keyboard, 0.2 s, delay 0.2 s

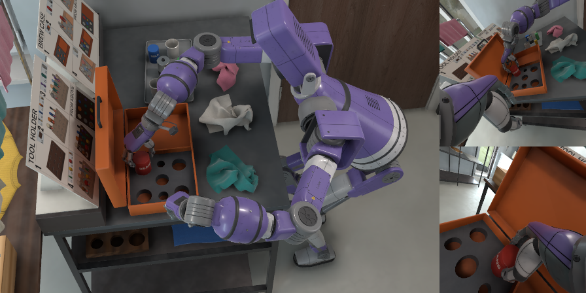R -281 1638 1134, 1 100 -1, -89 0 -46, 48, tips 16 14 124, 24 77 126, 6 77 125, -10 43 56. L -120 1525 851, 0 100 0, 60 0 -80, 32, tips 15 -23 124, 21 -70 126, 4 -70 125, -12 -70 122. Base. Camera 2507, -1 81 58, 100 2 0

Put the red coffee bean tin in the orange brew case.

R> f8 x15 L> x1
